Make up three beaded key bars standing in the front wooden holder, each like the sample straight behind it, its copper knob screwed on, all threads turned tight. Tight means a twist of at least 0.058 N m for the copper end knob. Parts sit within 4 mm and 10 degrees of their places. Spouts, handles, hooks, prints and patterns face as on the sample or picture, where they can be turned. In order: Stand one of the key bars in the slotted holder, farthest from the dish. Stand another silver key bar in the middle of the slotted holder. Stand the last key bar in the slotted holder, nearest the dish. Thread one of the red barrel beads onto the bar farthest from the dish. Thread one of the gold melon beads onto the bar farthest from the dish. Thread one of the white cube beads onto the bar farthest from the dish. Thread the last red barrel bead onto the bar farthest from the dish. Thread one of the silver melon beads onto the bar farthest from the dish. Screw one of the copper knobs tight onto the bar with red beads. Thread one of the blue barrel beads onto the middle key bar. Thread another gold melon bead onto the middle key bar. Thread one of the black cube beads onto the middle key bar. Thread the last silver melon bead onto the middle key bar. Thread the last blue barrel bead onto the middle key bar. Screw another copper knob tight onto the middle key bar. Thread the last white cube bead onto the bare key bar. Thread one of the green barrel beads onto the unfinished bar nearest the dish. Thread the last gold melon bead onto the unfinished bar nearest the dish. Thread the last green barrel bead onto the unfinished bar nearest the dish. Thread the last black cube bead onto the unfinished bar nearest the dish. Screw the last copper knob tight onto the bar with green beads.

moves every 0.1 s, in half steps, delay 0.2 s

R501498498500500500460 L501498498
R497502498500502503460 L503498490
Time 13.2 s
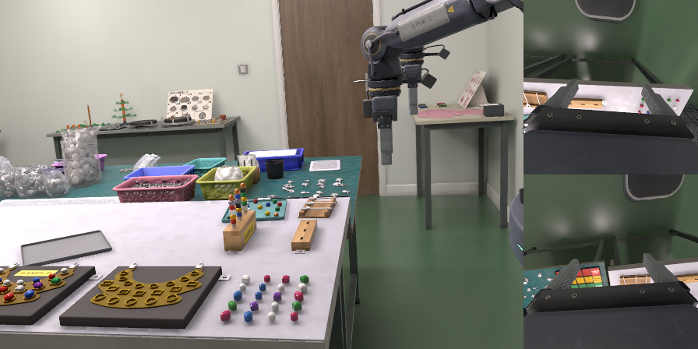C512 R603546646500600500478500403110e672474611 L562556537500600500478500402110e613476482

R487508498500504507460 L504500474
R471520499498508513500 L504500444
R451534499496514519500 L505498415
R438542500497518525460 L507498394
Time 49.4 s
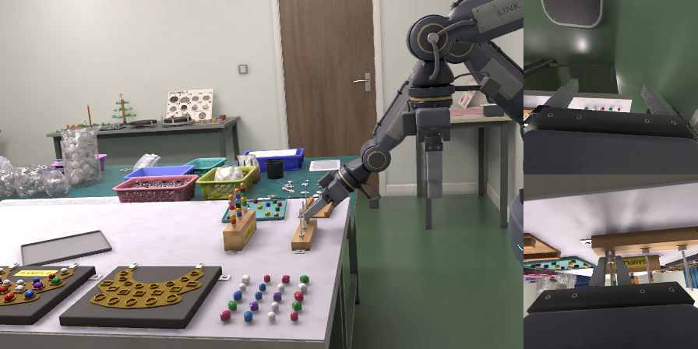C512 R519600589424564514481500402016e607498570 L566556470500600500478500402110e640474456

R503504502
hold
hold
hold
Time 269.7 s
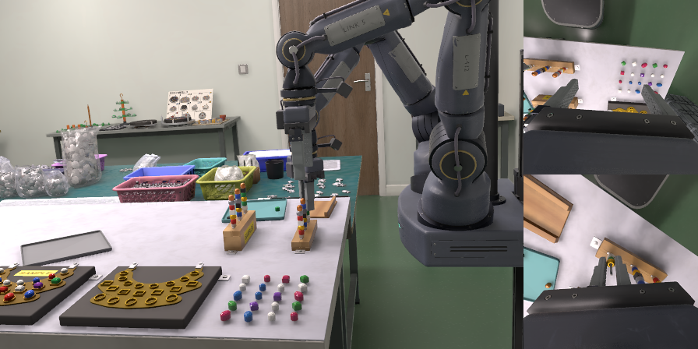C512 R521595589500600500541500409015e570484622 L517556518500600500481500402110e591474507

R503498500500500500510
R503498500500500500508
R502498501
hold
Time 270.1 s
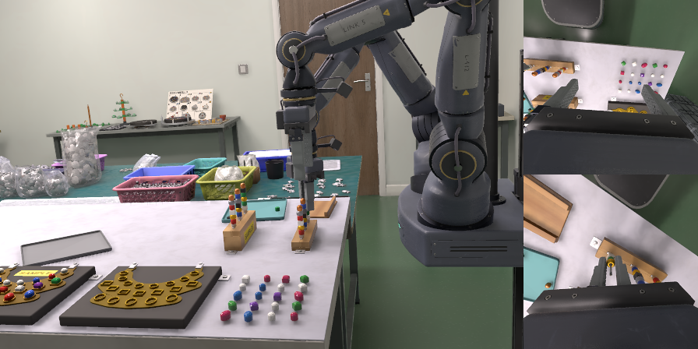C512 R521595589500600500541500409016e570484622 L517556518500600500481500402110e591474507

R503492502
R503480502
R500462503
R498444506
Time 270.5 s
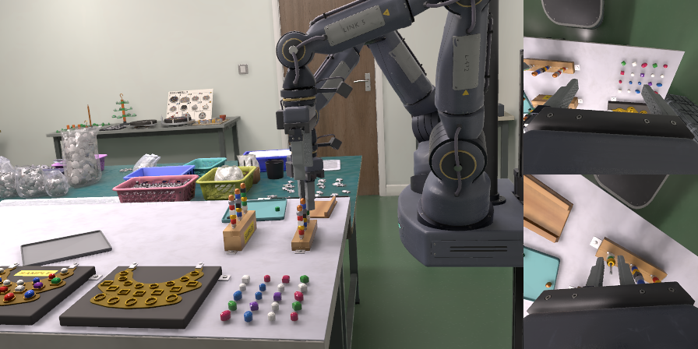C512 R521594589500600500541500409023e570484622 L517556518500600500481500402110e591474507

R495450521500504500500
R487478542500508500500
R476506564500510500500
R469524581500512500500
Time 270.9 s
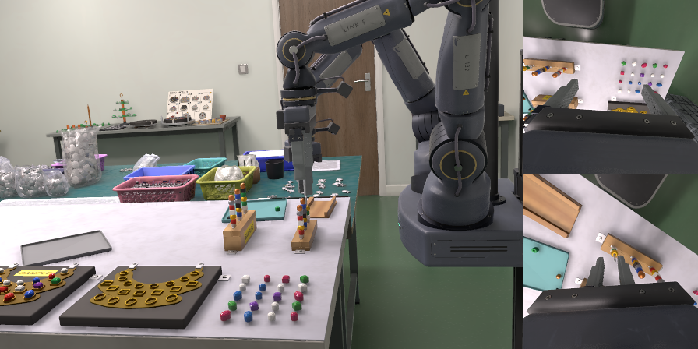C512 R520585592500600500539500408023e575481626 L517556518500600500481500402110e591474507

R469532588500514500500
R468536593500516500500
R466536592502516501500
R467536587502514501500
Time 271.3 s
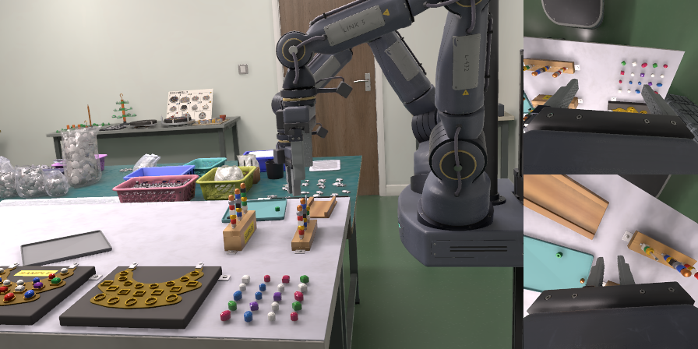C512 R513590609501600500531499405023e571483632 L517556518500600500481500402110e591474507

R468534585500514500500
R470530579500514500500
R475526569500512500500
R485516546500508503500
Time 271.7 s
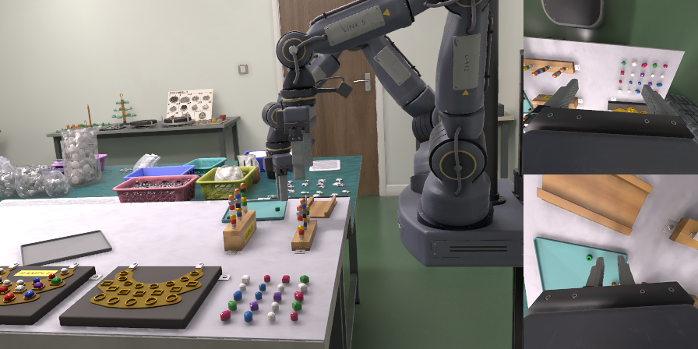C512 R506598628501600500520500402023e565487639 L517556518500600500481500402110e591474507

R493508527
R497502510
R500500503500500500500
hold
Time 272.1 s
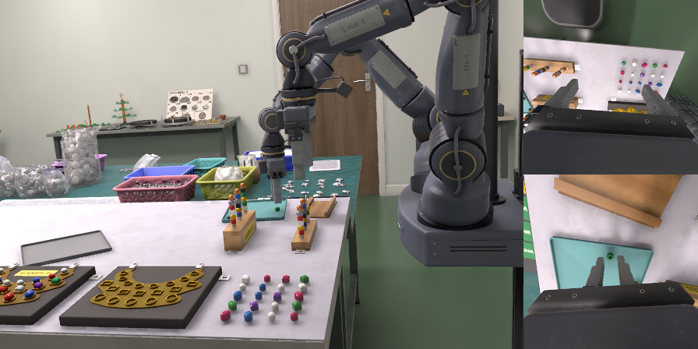C512 R502601636500600500515500401023e561491643 L517556518500600500481500402110e591474507

hold
R503504500
R503510500
R503518500
R502524501
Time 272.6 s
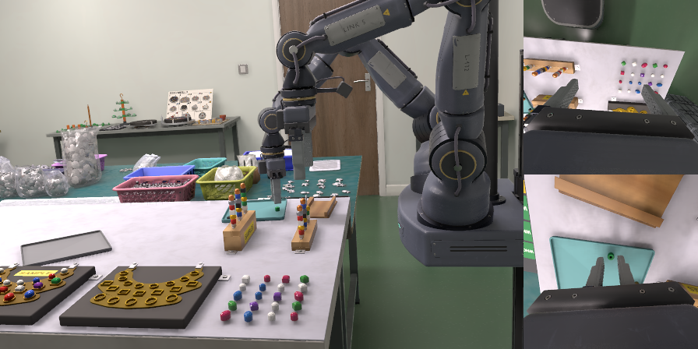C512 R502602636500600500515500401023e561491643 L517556518500600500481500402110e591474507

R502524501
R502516501
R503506500
hold
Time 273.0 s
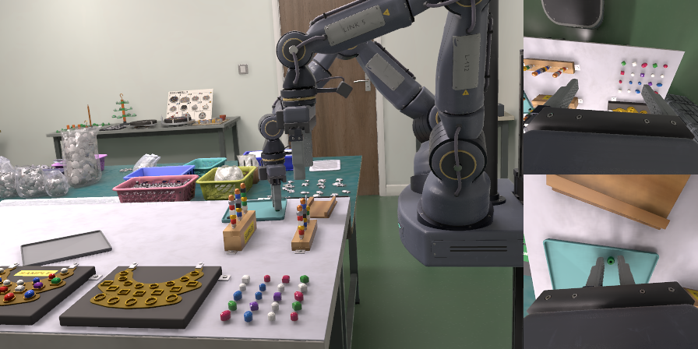C512 R502606636500600500515500401023e558493643 L517556518500600500481500402110e591474507

hold
R502498501500500500478
hold
hold
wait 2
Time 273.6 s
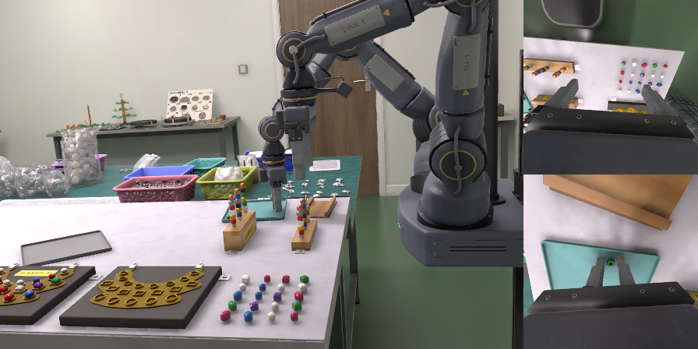C512 R502607636500600500515500401023e558494643 L517556518500600500481500402110e591474507

hold
R502496501
R503482500
R502468497
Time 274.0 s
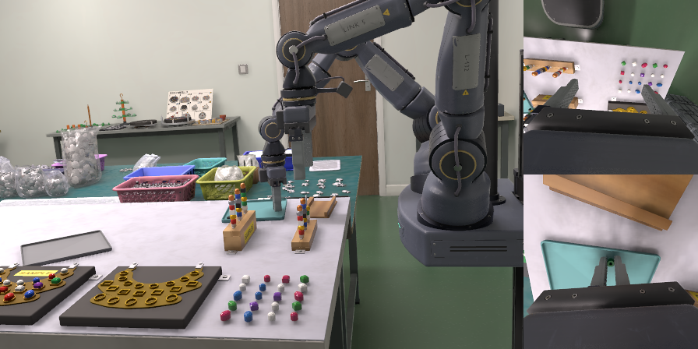C512 R502607636500600500515500401012e558494643 L517556518500600500481500402110e591474507

R508458486
R513452468
R525450441500498500500
R534448418500496500500
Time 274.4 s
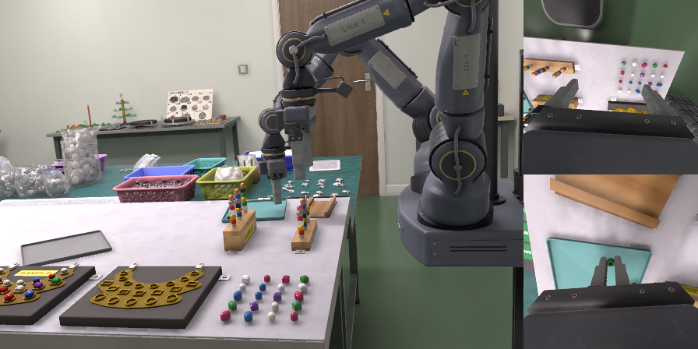C512 R503601634500600500515500401012e561491642 L517556518500600500481500402110e591474507

R538448409
R538448406500496500500
R538452406e535478458
R537458408498496499500
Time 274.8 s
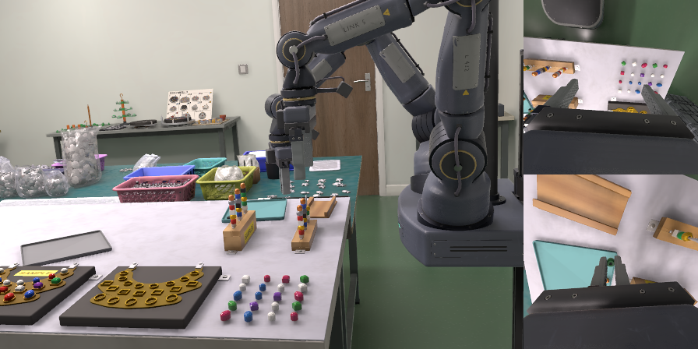C512 R510590617500600500517500401012e569484636 L517556518500600500481500402110e591474507

R537474411
R536486415500498500500
R530494431500496500500
R520498455
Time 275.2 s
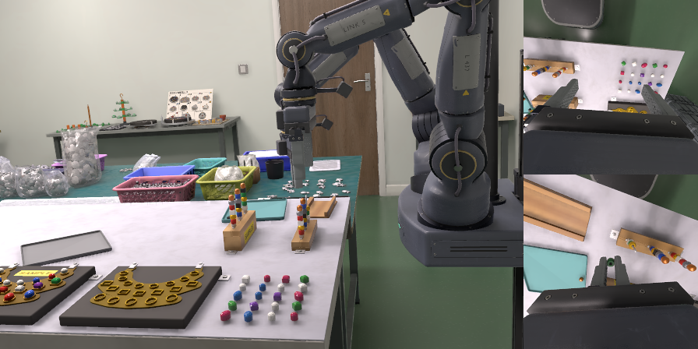C512 R517582597500600500519500402012e575480628 L517556518500600500481500402110e591474507

R510500480
hold
hold
hold
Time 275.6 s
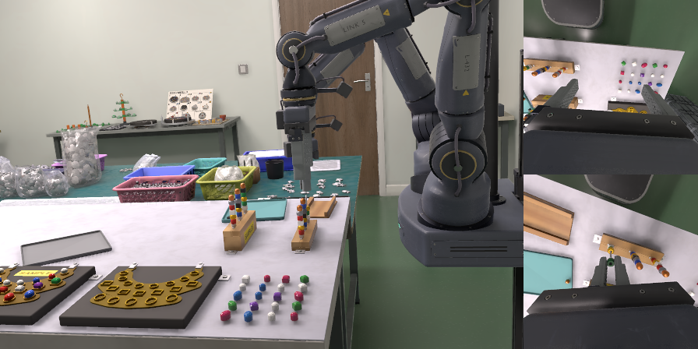C512 R521582589500600500521500402012e577480623 L517556518500600500481500402110e591474507

R503504502
R503508502
R502514501
R502518501
R503524502
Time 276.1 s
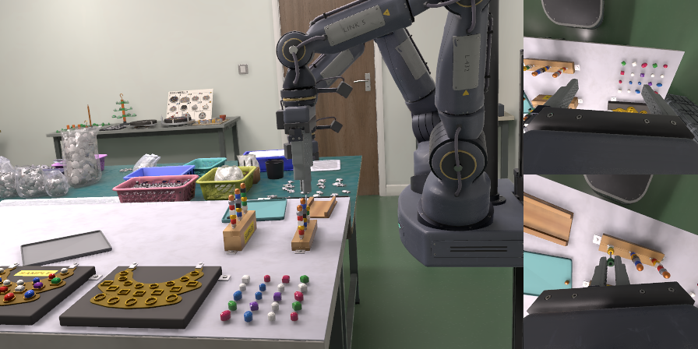C512 R521583589500600500521500402012e576480623 L517556518500600500481500402110e591474507

R503530502
R503530502
R502524501
R502512501
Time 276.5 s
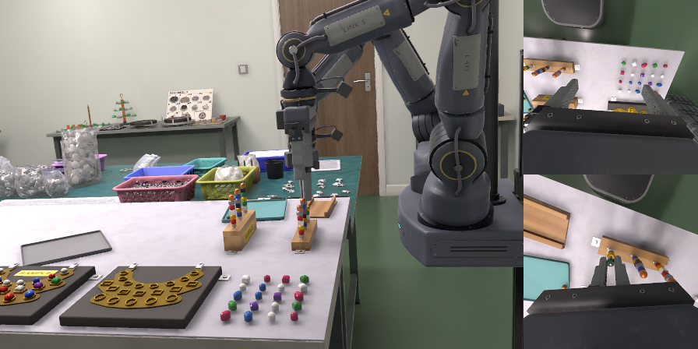C512 R521589589500600500521500402012e574482622 L517556518500600500481500402110e591474507

hold
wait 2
R502500501500500500511
hold
hold
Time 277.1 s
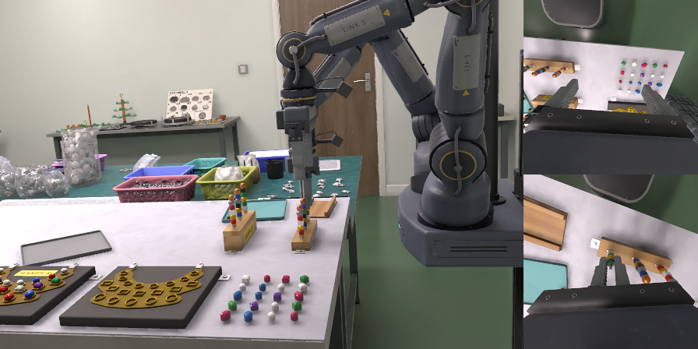C512 R521592589500600500521500402012e572483621 L517556518500600500481500402110e591474507

R503498502
hold
hold
R502490501
R502474501
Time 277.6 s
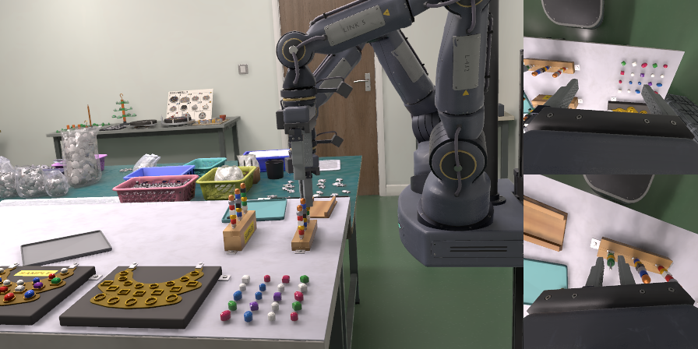C512 R521592589500600500521500402023e572483621 L517556518500600500481500402110e591474507

R494464505500502500500
R482462514500506500500
R459470530500514500500
R434484544500522500500
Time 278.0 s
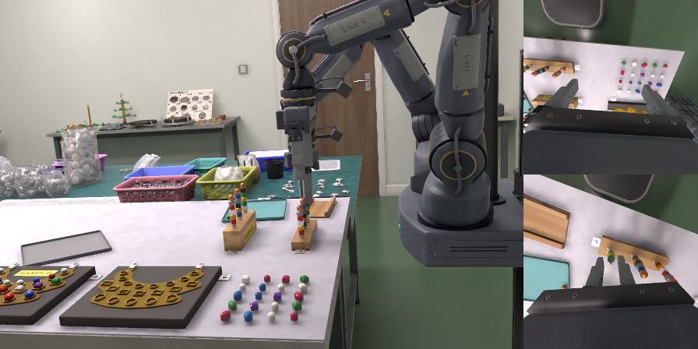C512 R520588589500600500520500402023e574482622 L517556518500600500481500402110e591474507

R414496554500528500500
R407500561499532502500
R407502561499530502500
R407502561502530501500
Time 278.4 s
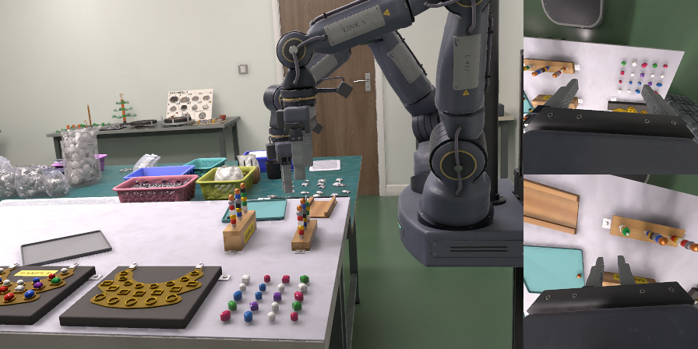C512 R507584597501600500506500400023e569485624 L517556518500600500481500402110e591474507

R412514557502530501500
R419532555500528500500
R424550551499526502500
R431560544500522503500
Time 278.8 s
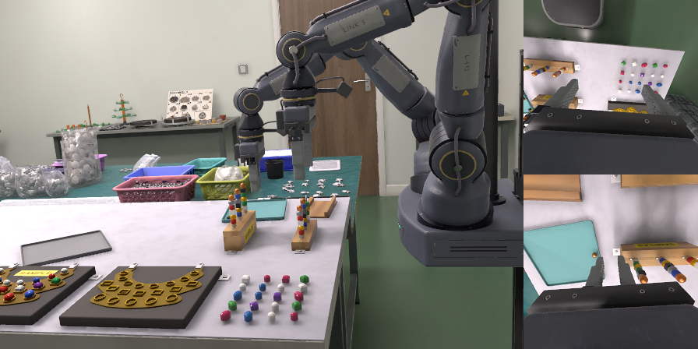C512 R487585610500600500483500401023e557495625 L517556518500600500481500402110e591474507

R444556536500518503500
R462540525499514502500
R481522513
R494508505
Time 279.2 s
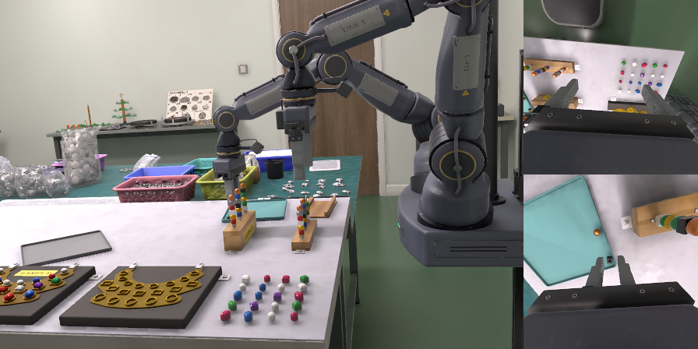C512 R472597619501600500467500406023e545511627 L517556518500600500481500402110e592474507

hold
hold
R503498502
hold
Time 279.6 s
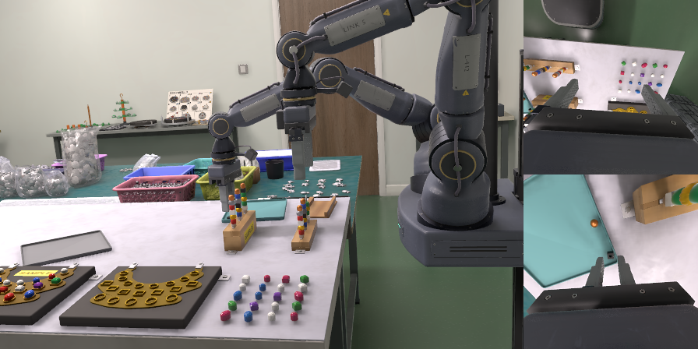C512 R469600621500600500464500407023e542515628 L517556518500600500481500402110e592474507

hold
R502504501500502500500
R502510501
R502520501500504500500
R503524500500504500500
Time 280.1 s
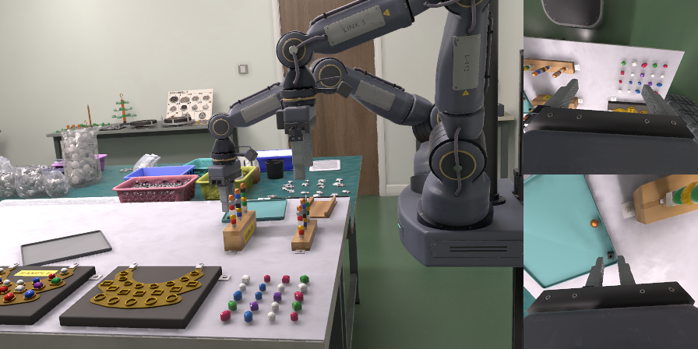C512 R469601621500600500463500407023e542515628 L517556518500600500481500402110e592474507

R503520502
R503514502500502500500
hold
hold
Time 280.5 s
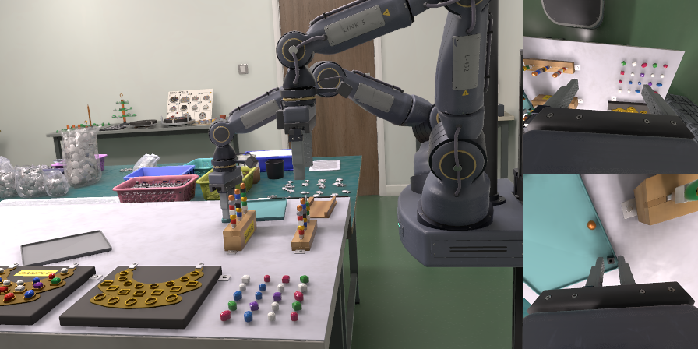C512 R469605621500600500461500408023e541517628 L517556518500600500481500402110e592474507

R502498501500500500477
hold
hold
hold
hold
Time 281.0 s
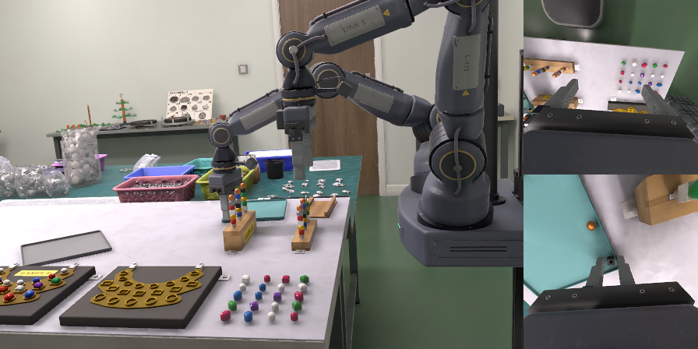C512 R469606621501600500461500408015e541517628 L517556518500600500481500402110e592474507

hold
R502496501
R502482501
R503466500
R511450495
R523442489500498500500
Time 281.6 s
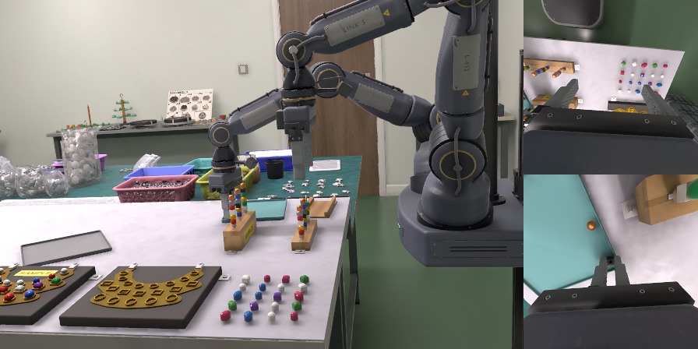C512 R469605621501600500461500408012e541517628 L517556518500600500481500402110e592474507

R546448474500492500500
R568464460500488500500
R583470449500486500500
R591472445500486500500e562432476
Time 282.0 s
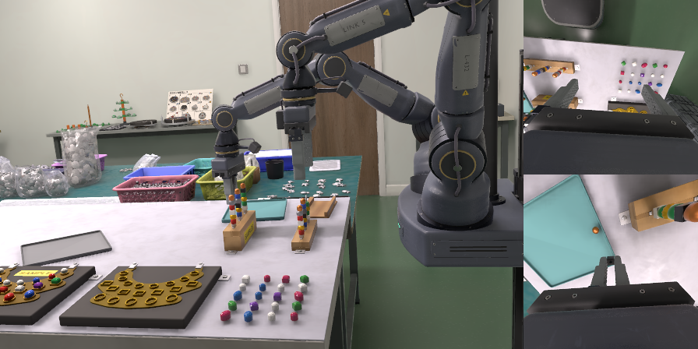C512 R473594618500600500463500407012e546508627 L517556518500600500481500402110e592474507

R591476445500486500500
R594474444500486500500
R593474446500486500500
R594474444498484499500
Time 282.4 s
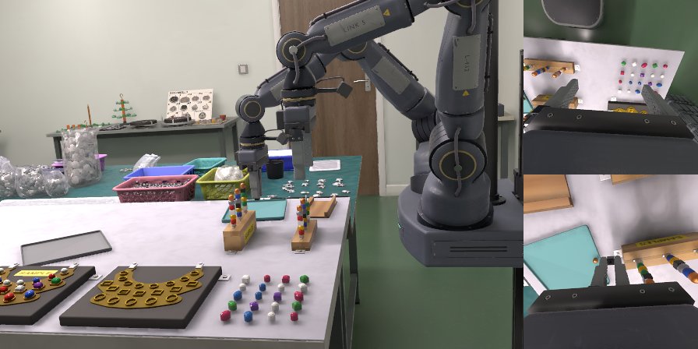C512 R492589607500600500473500404012e560493623 L517556518500600500481500402110e591474507

R590474447500484497500
R582476451501488498500
R561482463500492500500
R541488478500494500500
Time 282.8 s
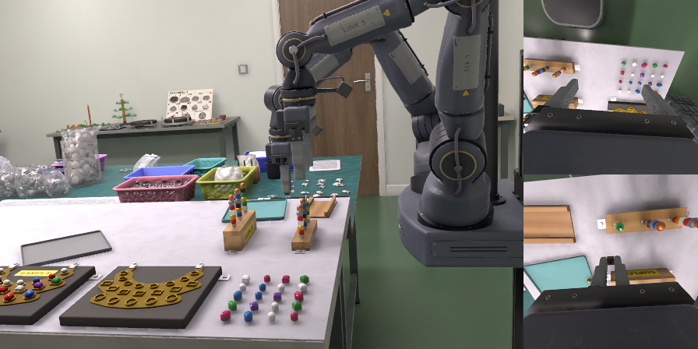C512 R511583595500600500484500401012e573483621 L517556518500600500481500402110e591474507

R519494491
R508498499
hold
hold
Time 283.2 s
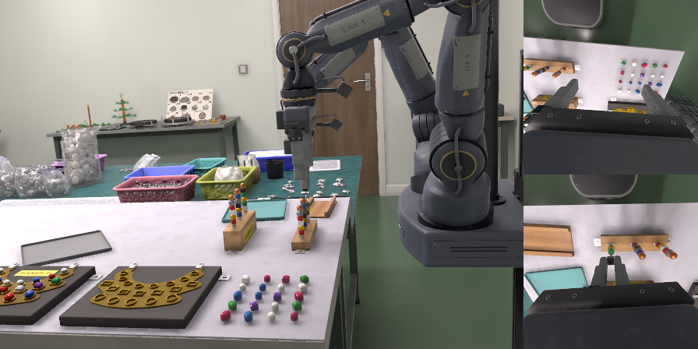C512 R521581589500600500489500401012e579480620 L517556518500600500481500402110e591474507

R502502501
R502506501
R502512501
R502514501
R502518501
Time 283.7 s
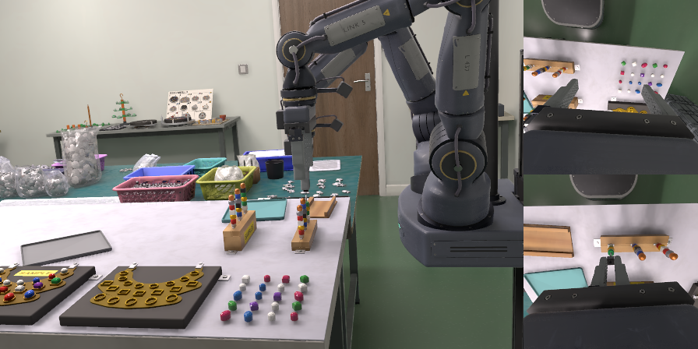C512 R521582589500600500489500401012e578480620 L517556518500600500481500402110e591474507

R502518501
R502520501
R503518502
hold
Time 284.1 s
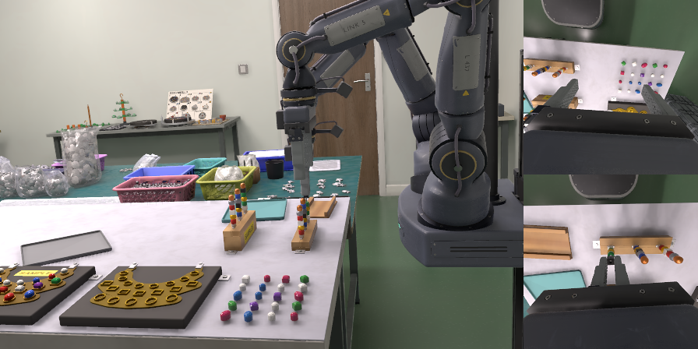C512 R521585589500600500489500401012e577481619 L517556518500600500481500402110e591474507

hold
R502498501
hold
R502498501500500500511
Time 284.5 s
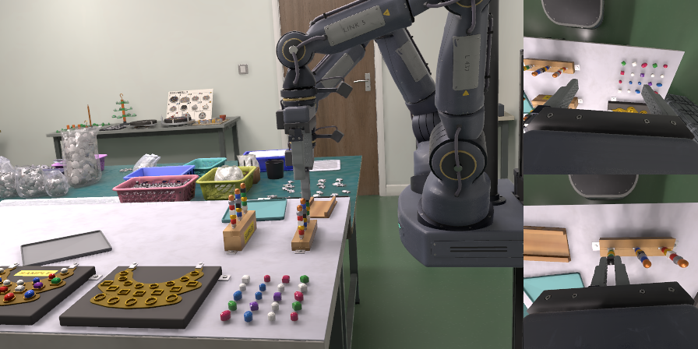C512 R521588589500600500489500401012e576482618 L517556518500600500481500402110e591474507

R502498501
hold
hold
R502498501
R502488501
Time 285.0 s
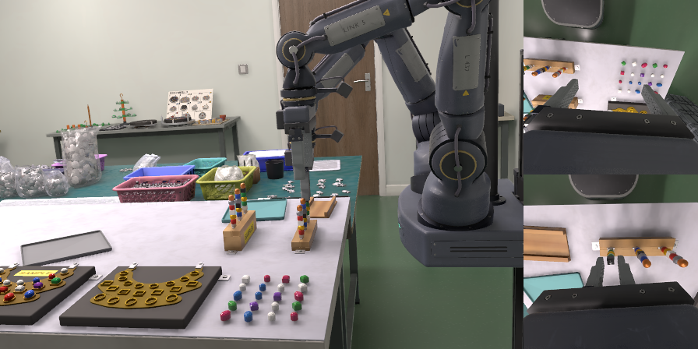C512 R521588589500600500489500401023e576482618 L517556518500600500481500402110e591474507

R500478503500498500500
R497480508500492500500
R491492513500484500500
R482504519500474500500
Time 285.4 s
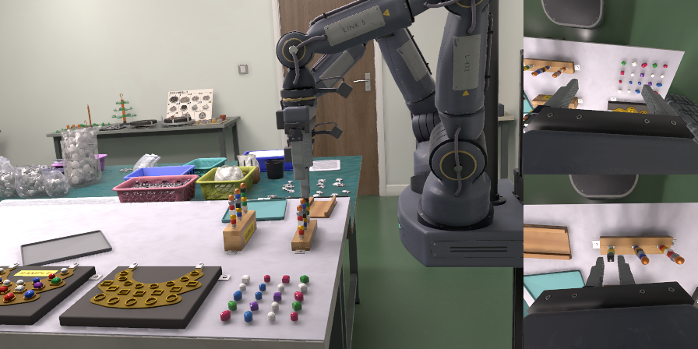C512 R520585589500600500490500401023e577481619 L517556518500600500481500402110e591474507

R478510524500468500500
R476514527500464500500
R475514529499462502500
R474512526499464502500
